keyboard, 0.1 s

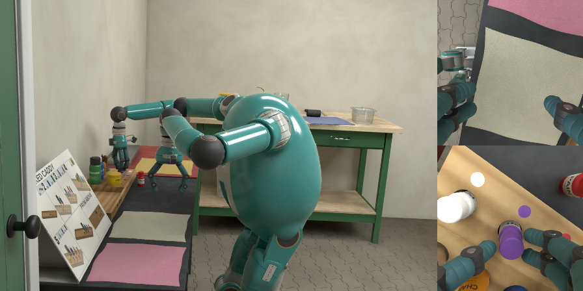R -407 588 2095, 3 100 -2, 61 -3 -79, 26, tips 0 -23 145, 12 22 147, -12 19 146. L -141 501 1555, -1 100 0, -98 -1 -21, 69, tips 0 44 145, 12 -42 146, -12 -42 146. Base. Camera 1461, 1 22 98, 100 -5 0

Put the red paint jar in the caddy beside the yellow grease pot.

R> z4 thumb 0 -1 1 middle 0 1 1
